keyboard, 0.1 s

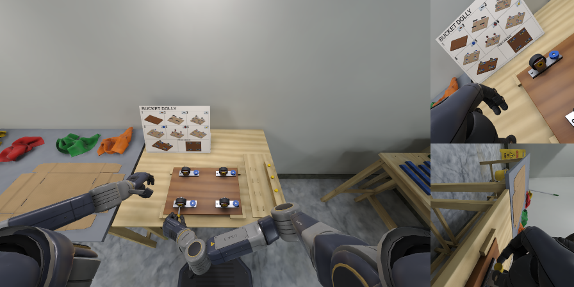R -165 697 171, -1 67 74, -100 0 -1, 5, tips 14 32 124, 16 58 125, 6 44 64, -10 42 57, -22 41 52. L -299 620 271, 1 100 0, 0 0 -100, 42, tips 15 -18 124, 24 -75 125, 6 -76 125, -10 -40 66, -21 -40 59. Base. Head 0 49. Camera 758, 0 75 66, 100 0 0

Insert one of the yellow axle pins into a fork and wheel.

R> d1 w1 x5
